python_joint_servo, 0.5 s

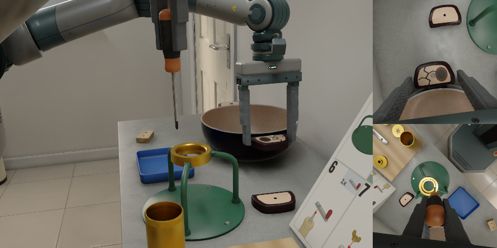R joints 123 33 -85 108 124 -102 -134, 473 -128 311, 1 0 -100, -57 82 -1, 29. L joints 108 8 -111 70 -63 73 -34, 691 -29 84, 0 -12 -99, -100 1 0, 91. Torso joints 619. Base. Camera 378 -755 383, 17 93 -32, 98 -19 -4
right.servo_j([2.151, 0.569, -1.478, 1.891, 2.157, -1.780, -2.345])
right.gripper.move(0.029)
left.servo_j([1.884, 0.134, -1.945, 1.230, -1.093, 1.280, -0.596])
left.gripper.move(0.091)
torso.move(0.619)
base.move(0.000, 0.000, 0.000)

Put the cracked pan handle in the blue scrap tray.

right.servo_j([2.174, 0.606, -1.449, 1.955, 2.216, -1.793, -2.323])
right.gripper.move(0.000)
left.servo_j([1.900, 0.062, -1.983, 1.177, -1.109, 1.352, -0.581])
